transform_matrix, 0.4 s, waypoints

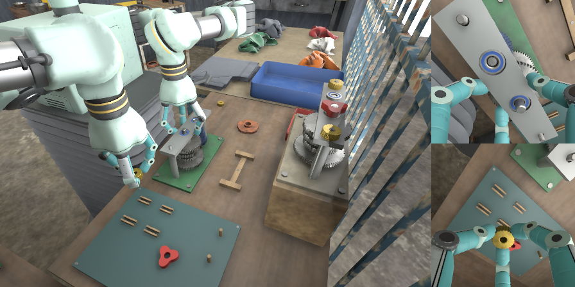R 352 -249 153, 0 0 -100, 99 15 0, 22, tips 0 -19 146, 17 9 145, -17 9 145. L 347 -39 116, 4 -1 -100, 100 -4 4, 45, tips 0 39 147, 22 -15 145, -21 -15 145. Base. Camera 620 -465 494, -29 69 -66, 93 37 -2
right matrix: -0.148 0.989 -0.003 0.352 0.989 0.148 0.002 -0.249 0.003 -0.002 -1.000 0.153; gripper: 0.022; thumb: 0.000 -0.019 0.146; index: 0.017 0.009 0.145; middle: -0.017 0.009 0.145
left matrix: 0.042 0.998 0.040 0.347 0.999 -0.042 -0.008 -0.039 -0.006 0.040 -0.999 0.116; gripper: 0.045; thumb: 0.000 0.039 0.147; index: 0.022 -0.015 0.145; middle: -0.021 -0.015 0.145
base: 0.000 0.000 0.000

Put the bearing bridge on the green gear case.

right matrix: -0.148 0.989 -0.003 0.352 0.989 0.148 0.003 -0.250 0.003 -0.003 -1.000 0.153; gripper: 0.008; thumb: 0.000 -0.008 0.140; index: 0.004 0.001 0.138; middle: -0.004 0.000 0.138
left matrix: 0.044 0.998 0.042 0.347 0.999 -0.043 -0.011 -0.038 -0.009 0.043 -0.999 0.112; gripper: 0.030; thumb: 0.000 0.019 0.142; index: 0.021 -0.002 0.142; middle: -0.021 -0.003 0.142
